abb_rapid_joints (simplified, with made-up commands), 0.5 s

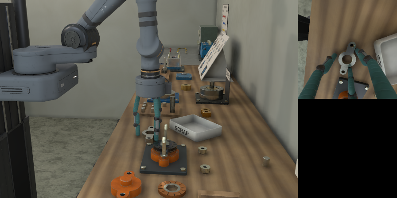R joints -26 40 37 138 1 5 13, 451 11 865, 1 0 -100, 50 87 0, 73. Torso joints 803. Base. Camera 549 -1053 1295, -9 96 -28, 100 10 0
MoveAbsJ [-26.3,39.8,36.9,138.2,0.5,5.3,13.3], v10, fine, tool0;
g_MoveTo 73.5;
Set_torso [803.5];
Set_base [0.0,0.0,0.0];

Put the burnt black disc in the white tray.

MoveAbsJ [-23.2,37.3,25.6,137.7,-4.1,18.9,10.5], v100, fine, tool0;
